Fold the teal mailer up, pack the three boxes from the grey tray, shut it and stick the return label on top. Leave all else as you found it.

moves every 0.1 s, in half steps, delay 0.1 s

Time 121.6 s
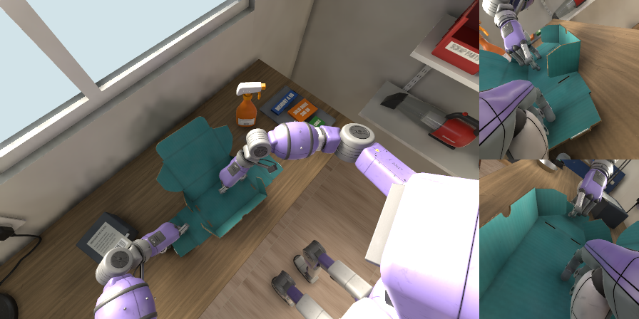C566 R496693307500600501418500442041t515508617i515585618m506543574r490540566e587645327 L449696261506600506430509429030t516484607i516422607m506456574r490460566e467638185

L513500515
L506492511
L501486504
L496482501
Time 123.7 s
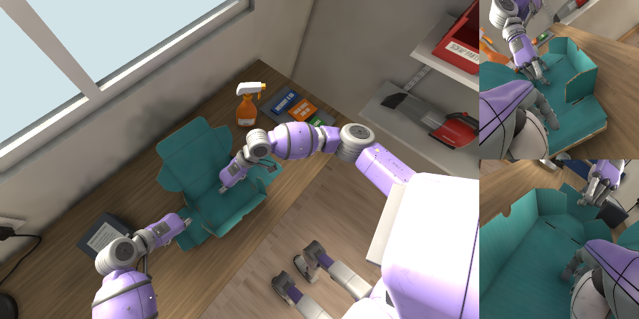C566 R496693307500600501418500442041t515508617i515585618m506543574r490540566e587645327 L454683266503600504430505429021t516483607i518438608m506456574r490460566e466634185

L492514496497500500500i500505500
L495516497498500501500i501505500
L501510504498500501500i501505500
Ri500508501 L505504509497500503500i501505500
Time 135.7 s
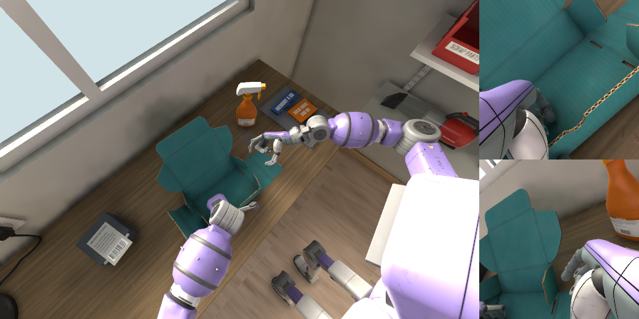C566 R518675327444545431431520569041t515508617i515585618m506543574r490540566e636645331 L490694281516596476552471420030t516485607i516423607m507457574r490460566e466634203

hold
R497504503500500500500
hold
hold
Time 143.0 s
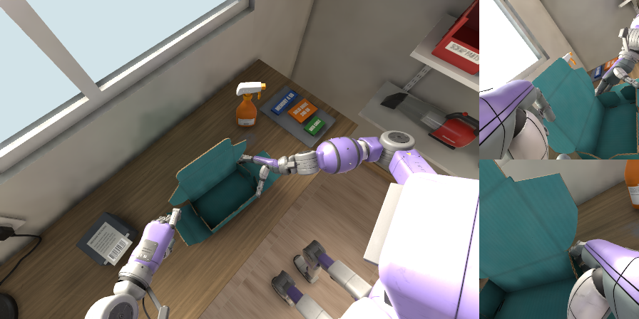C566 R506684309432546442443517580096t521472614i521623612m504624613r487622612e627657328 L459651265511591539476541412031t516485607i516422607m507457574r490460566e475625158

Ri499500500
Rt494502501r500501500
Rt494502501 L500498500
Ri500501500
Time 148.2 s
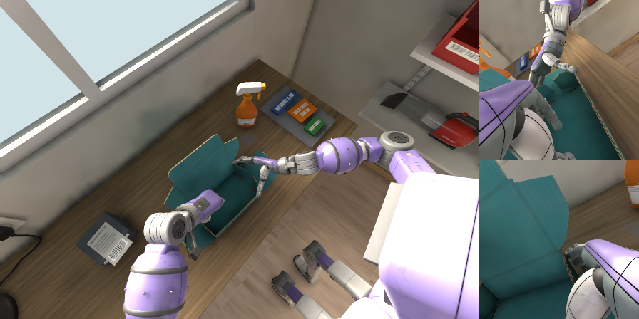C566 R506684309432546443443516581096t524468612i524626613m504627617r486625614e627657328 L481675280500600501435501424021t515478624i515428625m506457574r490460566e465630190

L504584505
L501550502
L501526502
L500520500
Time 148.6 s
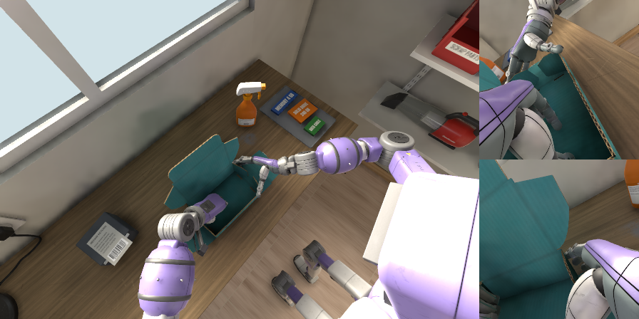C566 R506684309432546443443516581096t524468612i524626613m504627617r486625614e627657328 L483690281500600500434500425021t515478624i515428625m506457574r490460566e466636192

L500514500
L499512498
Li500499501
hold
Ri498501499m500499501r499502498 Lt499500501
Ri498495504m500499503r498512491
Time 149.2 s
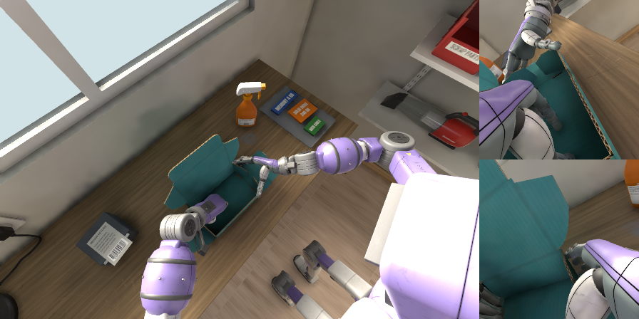C566 R506684309432546443443516581096t524468612i524626613m504627617r486625614e627657328 L483691282500600501434501425021t516479624i515429625m506457574r490460566e466637192

Li499498501
Ri499495504m500501501r498511491 Li499498500
Ri500492505m500504499r499506494
Ri500490506 Li499497500
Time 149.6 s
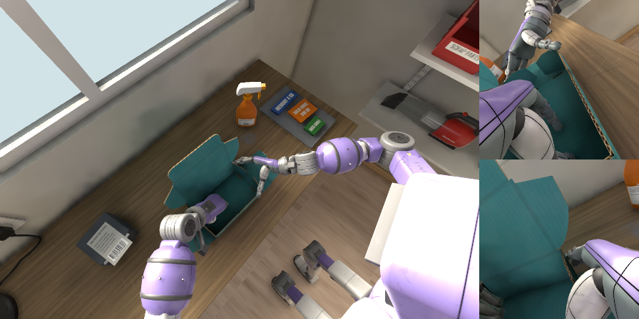C566 R506684309432546443443516581096t524468612i522625615m504627619r484638605e627657328 L483691281500600501434500425021t515478625i515429626m506457574r490460566e466637192

Ri501493504m500504499
Ri502497502m500504499 Lt499501500
hold
Li500497501
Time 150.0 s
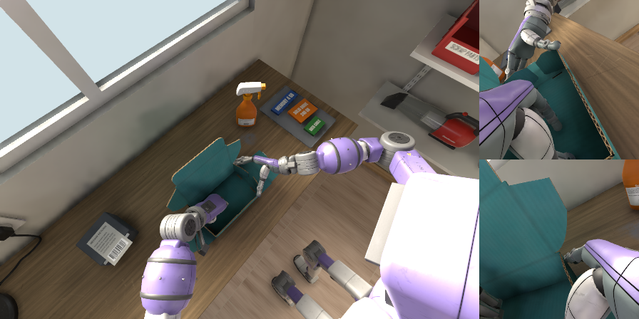C566 R506684310432546444444516581096t524467611i523621617m504633618r483641601e627657328 L483691281500600500434500425021t515478625i515429625m506457574r490460566e466637192

hold
Li500496501
hold
Lt498501500i499496500
R495504497503494500500 Li499495500
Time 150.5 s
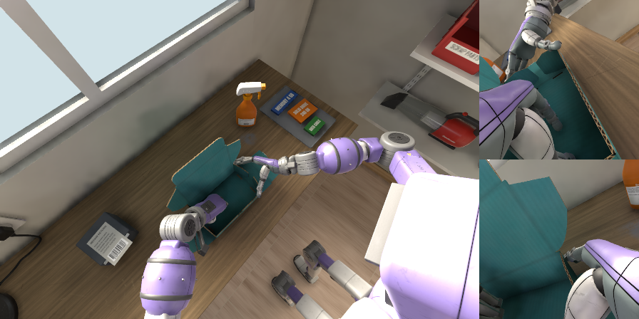C566 R506684310432546443444516581096t524467611i523622616m504634617r483641601e627657328 L483691282500600501434500425021t516479625i515429626m506457574r490460566e466637192

R490506498503488500500
R486506496501484502500 L499512498
R486506493503484503500
R489504493503486503500 Lt498501500
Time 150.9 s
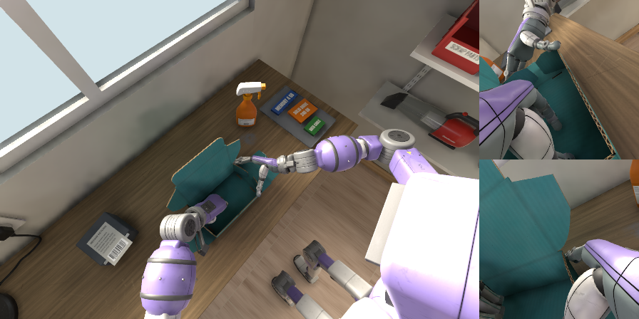C566 R505685310435546440439515578096t525467611i523624615m504634617r483641601e626655329 L483691281500600500434500425022t515479624i515428625m506457574r490460566e466637192

Ri500499501m500501500
Ri501500500 Lt499499500
Ri502501499 Lt500498499i500499500
Ri503501499 Lt501493499i501505499m500500499r500500499
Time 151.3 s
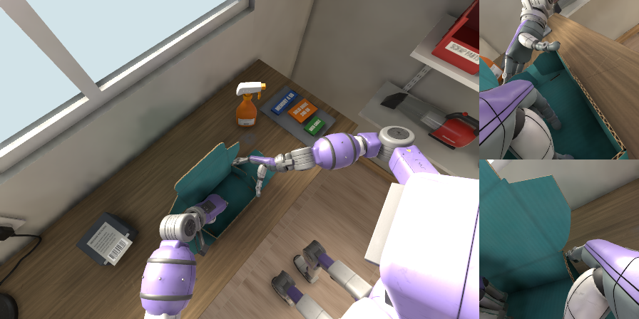C566 R504685309437546437435514575096t526467611i522625614m504635617r483641601e624653330 L483691281500600500434500425023t514480624i515427625m506457574r490460566e466637192

R496504498t498501501i501500500 Lt501489498i501510498m500500497r500500497
R493504501t500500499i500499501 Lt502484497i502515497
Rt500499499i499500500m500501499r500501499 Lt502483497i502512498m500500497r500500497
R494502499t499498499i500501499m500502498r500502498 Lt501503501i499491502m500500502r500500502
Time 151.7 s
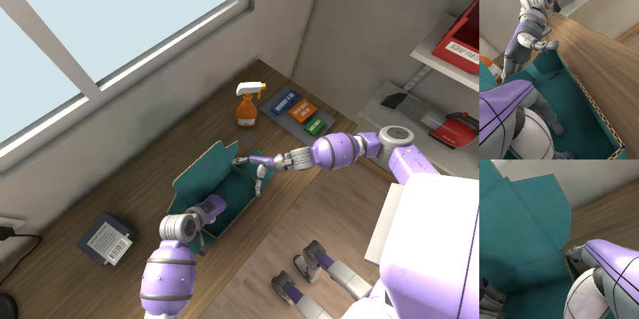C566 R504685309437546437435514575096t527466609i522626614m504635617r483641601e624653330 L482692281499600500434499425011t515473623i516439623m506457571r490460563e466637192

R496502498500496500500t499498499i500502499m500503498r500503497 Lt500509502m500500502r500500503
Rt497499499i501505497m500501498r501501498 Lt500512502m500500502
R496502498500496500500t492499498i500501497m500500495r502495502 Lt500511502i499490502m500499502
Rt492499498i499499496m500498494r503489506 Lt500511502i499491502
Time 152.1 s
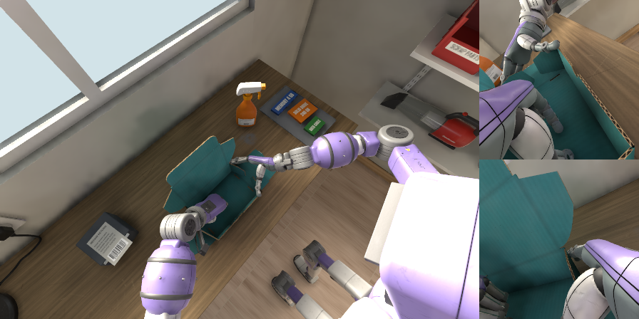C566 R503685309438546436434514574096t526464608i522631610m504637615r484643598e623652331 L483692282500600500434500425015t515475623i516433624m506457573r490460566e466637192

Rt493499498i500501494m500497496r503491506 Lt500510502i499491502
Rt491500499i500499497m500495500r502492505 Li499492501
R498502501500500500500t490501499i500497499m500493501r501494504 L498502501500500500500t500508501i499492501
R498502501t488501500i500495502m500494501r501495502 L498502501t499507500
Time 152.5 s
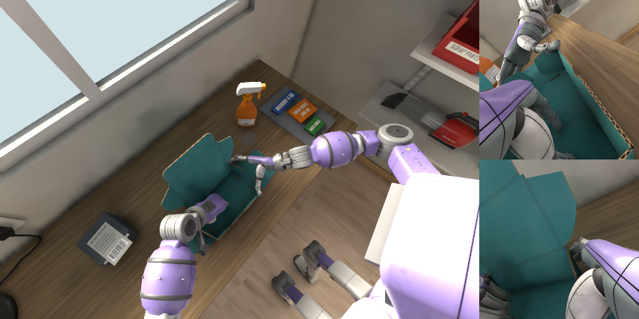C566 R503684309439546435433515573096t522462605i521630605m504632611r487631606e622651331 L483691282500600501434500425024t515480625i515427626m507456574r490460566e466637192

Rt487502500i500496503 Lt499504500
Rt487502500i501496504 Lt499500500i499499500
Rt488502501i501495505 Lt500495499i499500499
Rt495505505i501502500r500500501 Lt501494499
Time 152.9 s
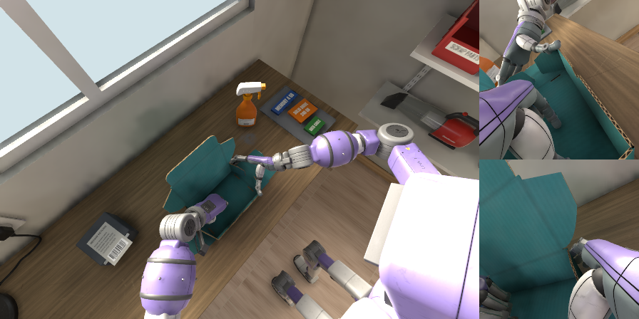C566 R503684309439546435434516573096t516463605i521627607m504627611r488627607e622650331 L483691282500600501434501425031t515485625i514424626m507456574r490460566e466637192

R503510500504498505500t498507505i500499502m500497501r500496504 L500508497t500493499i500501499
R506512501507496505500t498513509i500494504m500494502 L502514496497500500500t500494500i501503500
R504512502t498520512i500489507m500492503 L502516496i501504500
Lt501494499i501505500
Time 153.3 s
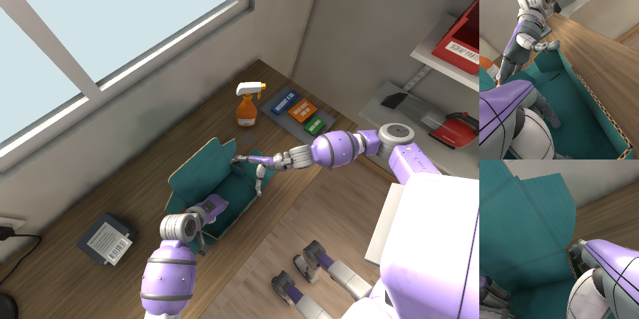C566 R504684309440546435433514573096t521466609i521626609m504625612r488624611e623650331 L483691282499600500434500425027t514482625i514424625m507456574r490460566e466637192

Ri500493504r500499501
Rt493512507m500496502r500498501 Lt501493499i501506500
Rt492508504i500498501m500498502r500498502 Li502505500
Rt492505503i500499501r500498501 Li502505500
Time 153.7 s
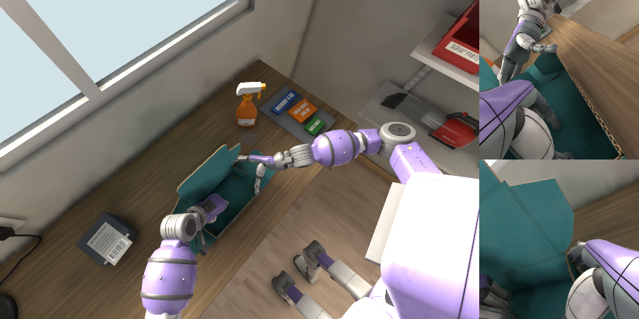C566 R504684309440546434432514572096t524474614i521620613m504622614r488622612e623649332 L483691282500600501434501425021t515476624i514426625m507456574r490460566e466637192

Rt492503502i500500501 L498514494497500500500t500503500i502501500
Rt491501501i500501500m500499501 L496506493497498500500t500507501i502498501
Rt491501500i500502499r500499501 L495498491497494500500t500509501
R497512497t491501500m500499501 L494488492497492500500t501508500i502498500
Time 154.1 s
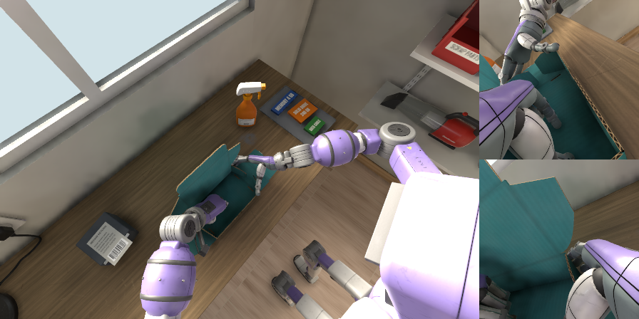C566 R504684309440546435432514572096t524469611i521622612m504623614r488620613e623650331 L482691281500600500436500423028t515482625i516423626m507456574r490460566e466637191

Rt492501501i500502499m500499501 L495472497498494501500t500503500
Rt492502501 L497436500i499498500
Rt492502502 L500412500498496501500i498499500
Rt492503502m500498501 L506424495495484504500
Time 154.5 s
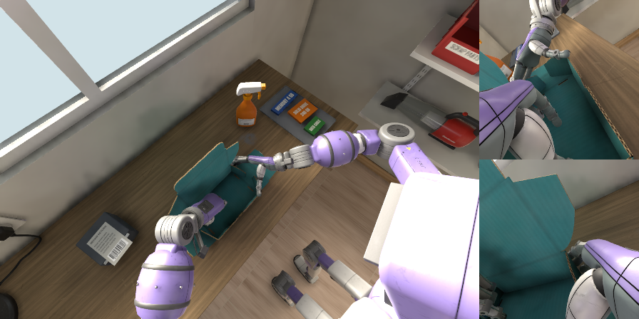C566 R504684309440546435432514572096t523466609i521624611m504624614r488619614e623650331 L482679280499600500439499421031t515485625i515422626m507456574r490460566e466633190

Rt492503502i500501500 L512452490492474509500e498466488
L515480487492468512500
Rm500498501 L514498486490466510500
L517504486489466512500
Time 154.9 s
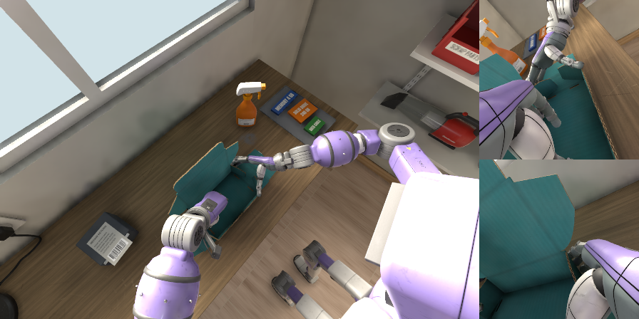C566 R504684309440546435432514572096t523466610i521626611m504624614r488619614e623650331 L485673277493599493459490409031t515485625i515422626m507456574r490460566e466627187

L517504486489466512500
L517504486490466513500
L515504487490466513500
L515506487489464512500
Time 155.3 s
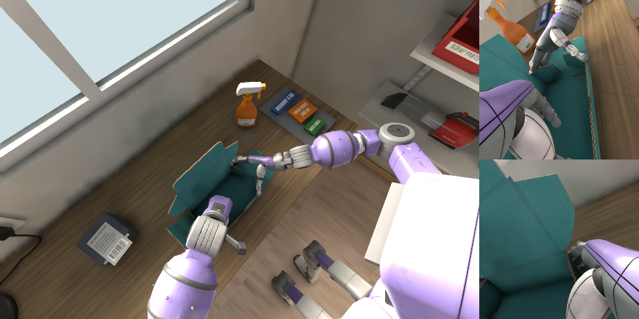C566 R504684309440546435432514572096t523466610i521626611m504624614r488619614e623650331 L488673274487598484481481404031t515485625i515422626m507456574r490460566e465626188

L515506487489464512500
Rt492502501 L515504487489466512500e497488531
L514504489490470510500
L509502492495480507500
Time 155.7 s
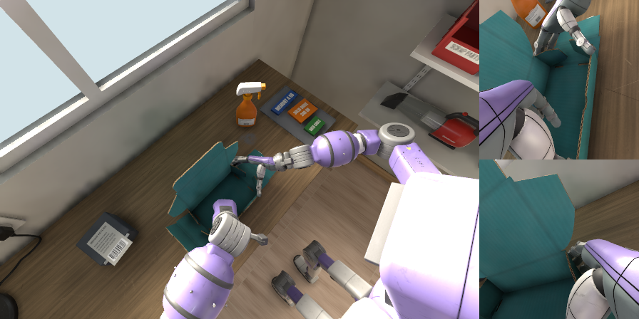C566 R504684309440546435432514572096t523466610i521626611m504624614r488619614e623650331 L491674271484595473508474404031t515485625i515422626m507456574r490460566e465625193

hold
hold
hold
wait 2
L500504500
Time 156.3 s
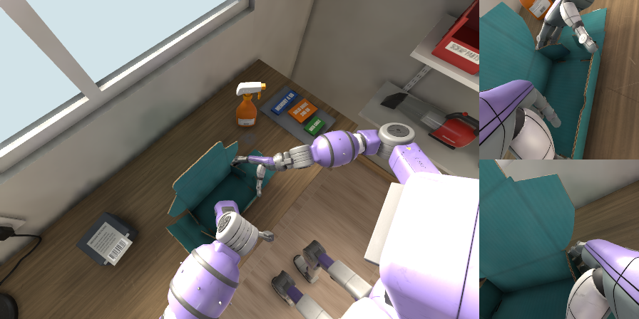C566 R504684309440546435433514572096t523466609i521626611m504624614r488619614e623650331 L492674270483594471514473405031t515485625i515422626m507456574r490460566e465624196

hold
hold
L500500500498498501500
L503504503498484501500
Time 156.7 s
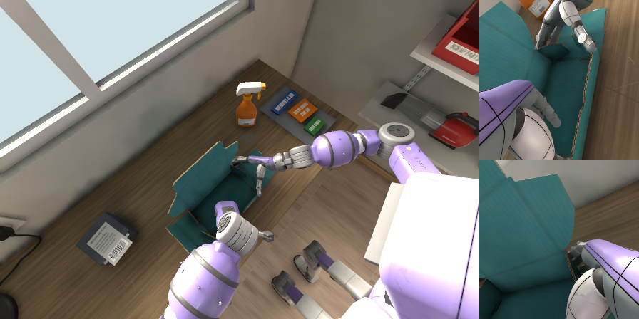C566 R504684309440546435433514572096t523466609i521626611m504624614r488619614e623650331 L492675270483594470514473405031t515485625i515422626m507456574r490460566e465624196

L504508507500470500500
L505512509502464499500
L505516509500464500500
L502540506500474500500
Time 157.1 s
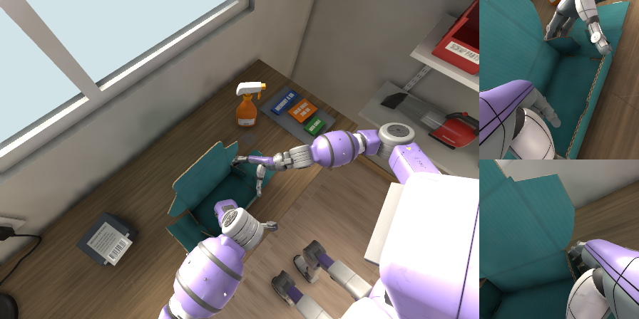C566 R504684309440546435433514572096t523466609i521626611m504624614r488619614e623650331 L493677271490594468534472410031t515485625i515422626m507456574r490460566e465625200

L498562507500486500500
L495560504500494500500e502522506
L495544504
L497530503
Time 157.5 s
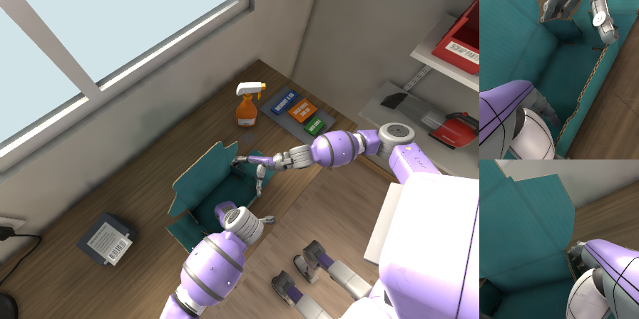C566 R504684309440546435432514572096t523466609i521626611m504624614r488619614e623650331 L493688272494594466543472414031t515485625i515422626m507456574r490460566e465631203

R498508501501500502500 L498524501
R494504505496500495500 L500518497
R486496509491500489500 L501518494496504498500i501496501
R482492512490502490500 L498516491497514497500i502495501
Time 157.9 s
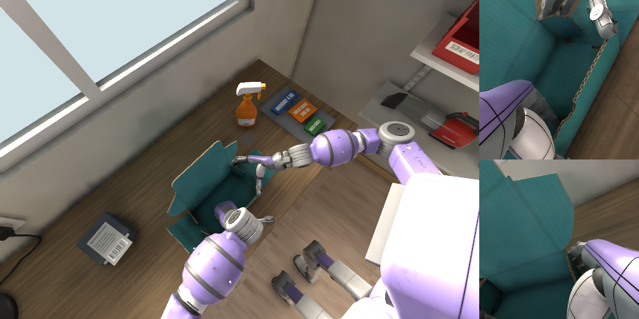C566 R503684309441546434433518572096t519466610i521626611m505624614r488619614e622649332 L493690273492594468543474413029t515485625i514426625m507456574r490460566e466632203

R479488515491502492500 L495516491496526495500i502494501
R481492505493500495500i500500499m500503497r499507494 L494516489496534495500i502492501
R485496494499498498500 L494516489495536494500
R498500488500498500500 L492516491495536494500i501491501
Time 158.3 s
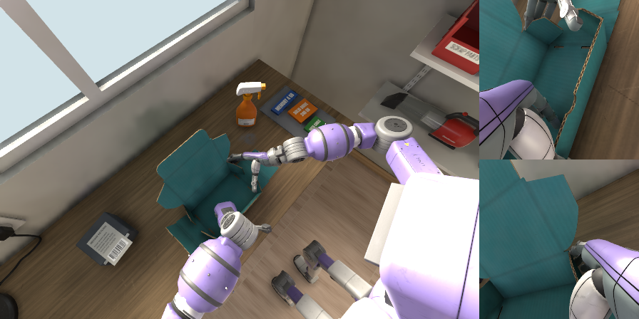C566 R499682310443545431435526571096t515468611i521626611m504624613r488623611e617645333 L491690272487595471525475407030t516485625i515426625m507456574r490460566e465631199

R509502485t500500499 L492516491495536494500i502490501
R511502485500500500500 L494516492495534494500
R510504490i500498502 L492516494495532494500t498499499i501489501
R505504493500500500500 L495516494496522495500i502488501
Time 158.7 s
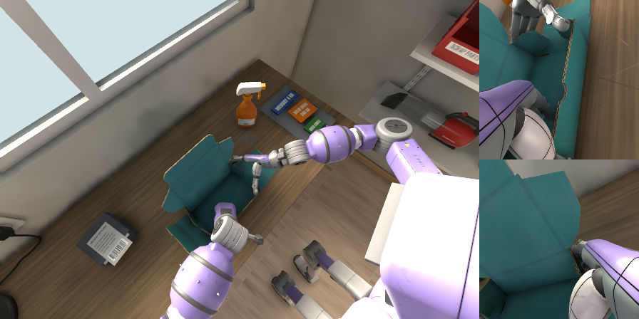C566 R501682308443545431435526571096t515468610i521628609m504626611r487626608e619646333 L489690272482595475498474403030t516485624i515425624m507456574r490460566e465631193

Ri500497502
R499502498i500496503 Lt496499500i501487502
hold
Rr498496505 Lt495499500i501486501
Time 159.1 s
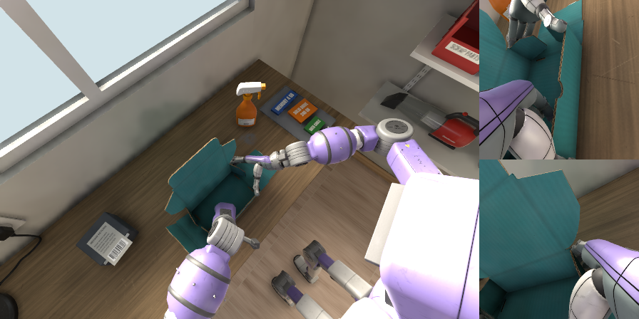C566 R502682307443545432435525571096t515468610i521627610m505627611r487626608e619647333 L489690272482596476494475403030t517485624i515425625m507456574r490460566e465631192

Rr497502501 Li502485501
Rr497504499 Lt495499500
Rr498507496 Li502484500
Rr499506497 Lt494499500
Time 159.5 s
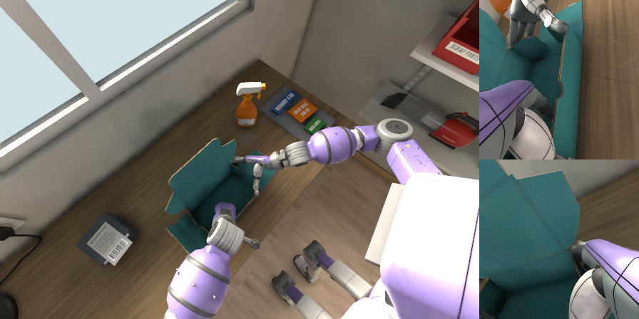C566 R502682308443545432435525571096t515468610i521627610m504627611r484629609e619647333 L489690272482596477494475403030t516485624i515424626m507456574r490460566e465631192

Rr500504498 Li501484500
Rr500504498
Rr500504498 Li501485500
Rr500504497 Lt495498499
Rr500504497
Rr500504497
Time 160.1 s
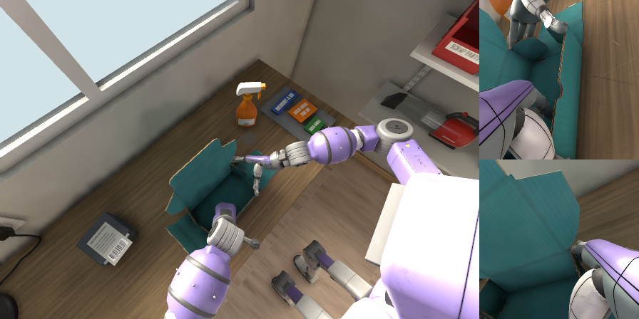C566 R502682307443545432435525571096t515468610i521627610m504627611r483641602e619647333 L489689272482596477494476403033t515485624i515420625m507456574r490460566e465631192

Lt497497500i501493501
Lt500494499i501503500m500500499r500500499
L496518495492502499500t500489499i501509500m500500497r500500497
L493518495492512499500t500489499i501510500e499496506
L492518494492520499500i501509500m500500497r500500497
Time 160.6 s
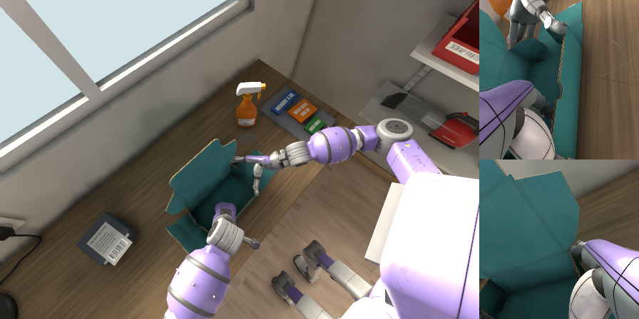C566 R502682308443545432435525571096t515468610i521627610m504626611r483642601e619647333 L489690272482596477493476403031t516484624i515422625m507456572r490460564e465631192

R497504497500500500500 L494518492493514501500t498492499i501505500m500500497r500500497
R499506496503500503500 L495516494t497495499i501500500m500500497
R501508494508500506500 L495516494494502499500t497497500i501498501m500500497r500499498
R502512496510500510500 Lt497498500i501497501
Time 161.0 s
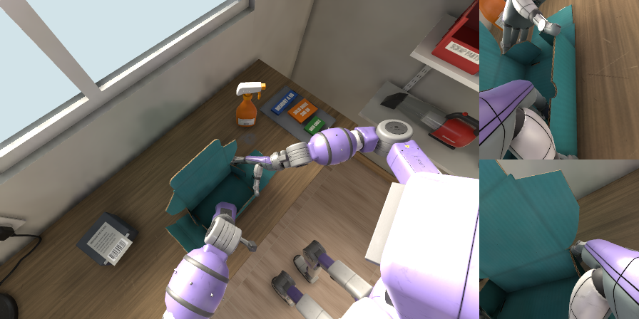C566 R502683307442546433435523572096t515468610i522627610m504626611r483642601e619648332 L489690272480595478485474404027t519483624i515426624m507456568r490460561e465630192

R502514496512500511500 Lt496499500m500500501r500499501
R502516496512500511500 Li501496501m500500502r500500502
R500514497509500508500i500499501 Lt495499500m500500503r500501503
Rt493502502i501501499m499500500
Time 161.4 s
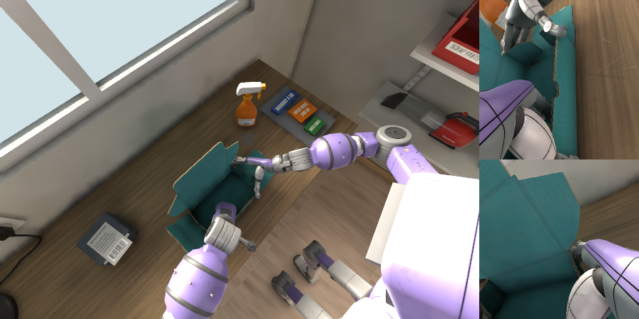C566 R502684307438546436433513574096t522465608i521626611m504626612r483642601e622652331 L489690272480595478485474404028t520484625i515426625m507456569r490459561e465630192

Lt495499500i501496501m500501502r500500502
Ri501500500 Lm500501502
Ri501499501 Li501495501r500500501
R496512498 L495514494494498499500t495494499i501499500
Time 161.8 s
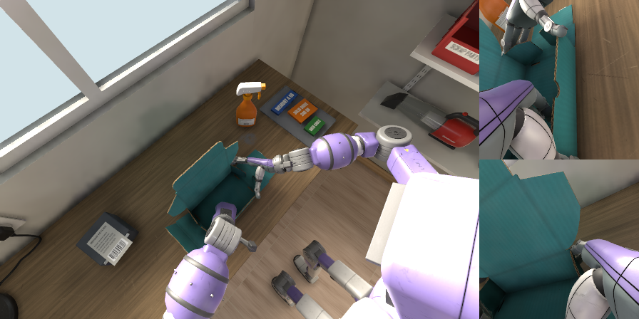C566 R502684307439546436433513573096t523465608i521628609m503626612r483642601e622652331 L489690272480595478485475404029t520485625i515426625m507457572r490459564e465630191

R496512501 L498506494493490498500t496483497i502510499m500499499r500500499
R494512502 L499492496494482499500t497473493i503521495m500500497r500500497
L502472499496476501500t499469491i504526493m500500497
L503446503498478501500t497508502i499488503m499500500r500500499
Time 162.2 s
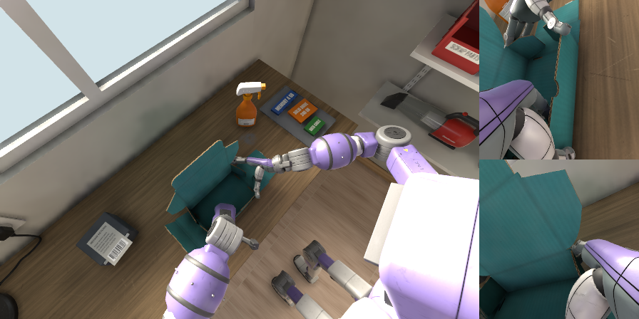C566 R502684307438546436433513573096t524464608i521629609m503626612r483642601e622653330 L489689271482595474495473404004t518468621i517441621m507457570r490459562e465630192

L503418503500488500500t495517504i497482505m500499504r500500505
R499510498 L494400499503498497500t495519504i497483504
L491432495504502499500t499506501i499497500m500500502e500468482
Lt500499500m500500502
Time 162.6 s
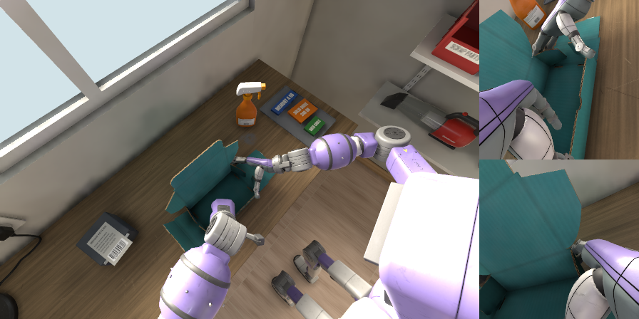C566 R502684307438546436433512574096t524464608i522629609m503626612r483642601e622653330 L489672271485596475502475403026t514482625i515425626m507456573r490460566e465624192

L497498500t501497499i500502499
Li500501500m500500501
hold
hold
R500500500500500500500
